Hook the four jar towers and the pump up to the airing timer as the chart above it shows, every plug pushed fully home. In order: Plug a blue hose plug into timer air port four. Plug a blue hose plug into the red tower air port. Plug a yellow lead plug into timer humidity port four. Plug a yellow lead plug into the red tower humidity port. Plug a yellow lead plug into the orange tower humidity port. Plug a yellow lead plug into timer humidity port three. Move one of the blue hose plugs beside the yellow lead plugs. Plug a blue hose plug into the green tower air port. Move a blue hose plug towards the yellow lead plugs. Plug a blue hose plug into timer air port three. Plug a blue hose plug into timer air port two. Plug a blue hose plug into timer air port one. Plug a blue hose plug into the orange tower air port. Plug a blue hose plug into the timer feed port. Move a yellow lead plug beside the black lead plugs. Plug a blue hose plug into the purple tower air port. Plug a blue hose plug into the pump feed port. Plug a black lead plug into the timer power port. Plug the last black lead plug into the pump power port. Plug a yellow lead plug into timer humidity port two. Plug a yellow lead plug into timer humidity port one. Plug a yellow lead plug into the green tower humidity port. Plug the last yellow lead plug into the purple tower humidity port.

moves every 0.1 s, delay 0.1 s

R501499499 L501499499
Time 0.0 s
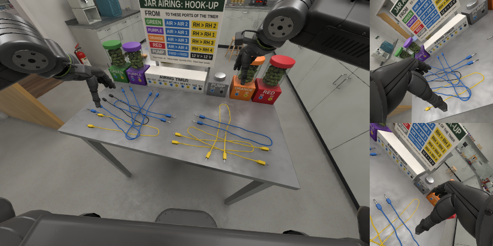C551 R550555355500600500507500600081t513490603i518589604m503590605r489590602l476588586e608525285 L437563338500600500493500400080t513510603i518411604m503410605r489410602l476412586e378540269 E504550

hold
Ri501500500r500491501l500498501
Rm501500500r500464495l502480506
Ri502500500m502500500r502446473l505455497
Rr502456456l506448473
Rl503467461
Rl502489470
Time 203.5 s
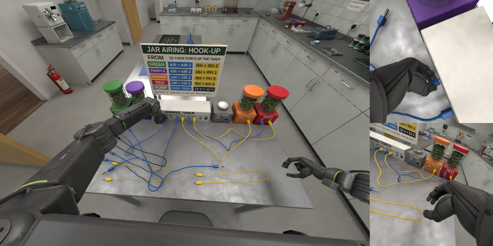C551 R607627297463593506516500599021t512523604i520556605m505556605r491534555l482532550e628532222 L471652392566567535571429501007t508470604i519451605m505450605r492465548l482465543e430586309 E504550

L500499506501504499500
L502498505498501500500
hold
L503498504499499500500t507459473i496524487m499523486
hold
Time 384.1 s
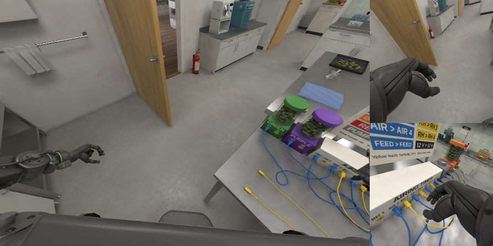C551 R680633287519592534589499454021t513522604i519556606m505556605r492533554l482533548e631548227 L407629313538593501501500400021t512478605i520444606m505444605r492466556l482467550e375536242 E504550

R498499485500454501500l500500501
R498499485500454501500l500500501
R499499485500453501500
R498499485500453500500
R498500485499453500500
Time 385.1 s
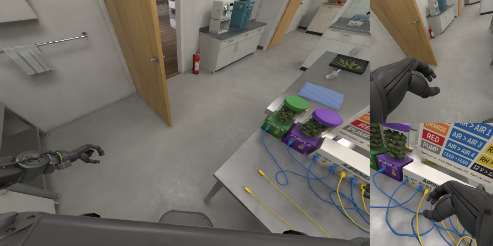C551 R677633277474593527572500570021t513522604i519556606m505556605r492534555l482532550e629545215 L407629313538593501501500400021t512478605i520444606m505444605r492466556l482467550e375536242 E504550

R498499492500468500500
R498499494500479500500
hold
hold
hold
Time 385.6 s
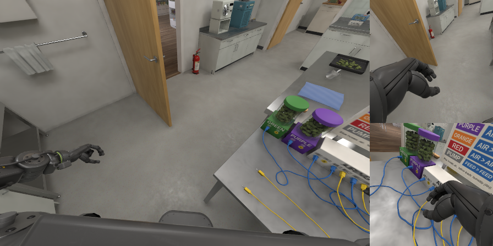C551 R677633274466593515538500592021t513522604i519556606m505556605r492534555l482532550e630550221 L407629313537593501501500400021t512478605i520444606m505444605r492466556l482467550e374535241 E504550

hold
hold
B500500499
B498504491
B496510476
B493517460
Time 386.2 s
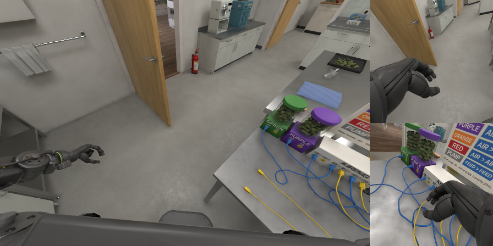C551 R676633274465593514538500593021t513522604i519556606m505556605r492534555l482532550e630550222 L407629313537593501501500400021t512478605i520444606m505444605r492466556l482467550e374535240 E504550

B491523446
B489528436
B488531430
B488531429
B489529433
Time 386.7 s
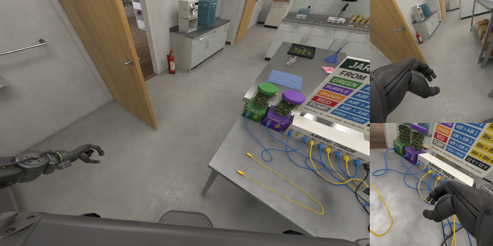C551 R676633274466593514538500593021t513522604i519556606m505556605r492534555l482532550e632550226 L407629313538593501501500400021t512478605i520444606m505444605r492466556l482467550e376536239 E504550

B490524442
B492519456
B495512472
B498505488
hold
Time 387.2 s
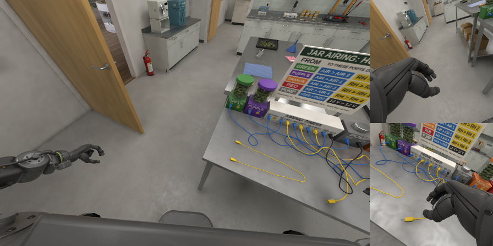C551 R677632274466593514538499593021t513522604i519556606m505556605r492534555l482532550e631550223 L408630313538593501501500400021t512478605i520444606m505444605r492466556l482467550e376536242 E504550

hold
hold
hold
R498498499500499500500
hold
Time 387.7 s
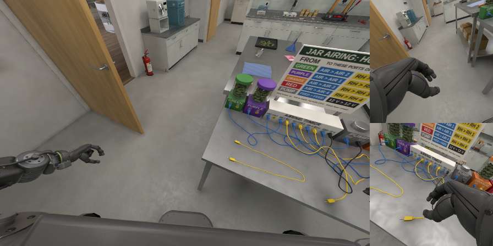C551 R676633274465593514538500593021t513522604i519556606m505556605r492534555l482532550e630550221 L407629313537593501501500400021t512478605i520444606m505444605r492466556l482467550e374535241 E504550

hold
hold
hold
R498500503
R496500512502499498500
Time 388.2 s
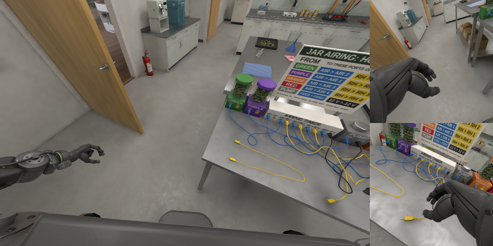C551 R676633274465593514537500593021t513522604i519556606m505556605r492534555l482532550e630550222 L407629313537593501501500400021t512478605i520444606m505444605r492466556l482467550e374535241 E504550

R491501526504497497500
R486502542506495495500e502502513 Le500500500
R478504557508494494500e503504518
R468506570510493494500e503505523 Le500501500
R456508580512493494500e502510524
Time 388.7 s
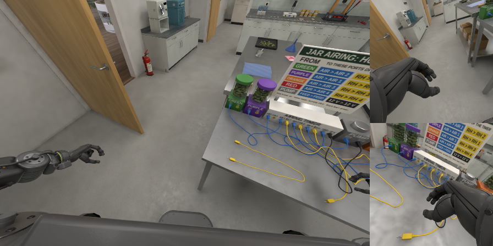C551 R672634288469593518532492594021t513522604i519556606m505556605r492534555l482532550e631551225 L407630313537593501501500400021t512478605i520444606m505444605r492466556l482467550e375536242 E504550

R444511585512493495500e502514526
R431512587512494496500
R418513584511495498500
R407513577509496500500e497524527
R400512565507497502500e496533519 Le500501499
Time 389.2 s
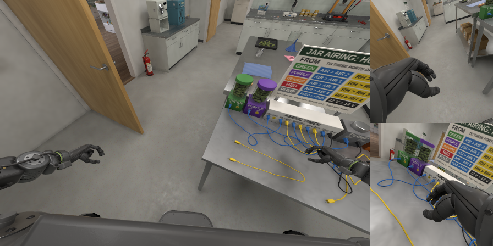C551 R648639321473591530523476594021t513522604i519556606m505556605r492534555l482532550e632557235 L407630313537593501501500400021t512478605i520444606m505444605r492466556l482467550e375536241 E504550

R396509551503498504500
R396505536500499505500
R400500521497499507500e489547497
R412493506495499507500e488545490
R425488492493498506500e487541483
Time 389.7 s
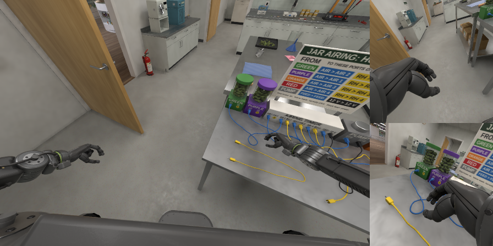C551 R609642340467589531521476595021t513522604i519556606m505556605r492534555l482532550e630570240 L408629313538593501501500400021t512478605i520444606m505444605r492466556l482467550e375535241 E504550

R437483481492497505500e487537477
R451480472491496504500e486533472
R464478466491495503500e486528468
R475477461491494502500e486522466
R484478459491493500500e487517466
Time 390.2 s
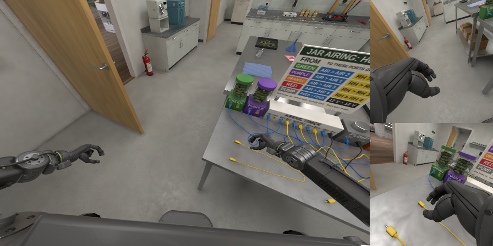C551 R586635331461590519519488598021t513522604i519556606m505556605r492534555l482532550e624585232 L408629313538593501501500400021t512478605i520444606m505444605r492466556l482467550e375535241 E504550

R490480460492493499500e488512468
R495482462493493498500e489508471
R498485466494494497500e491505475
R500488472495495497500e493503480
R501492480496496498500e496501487
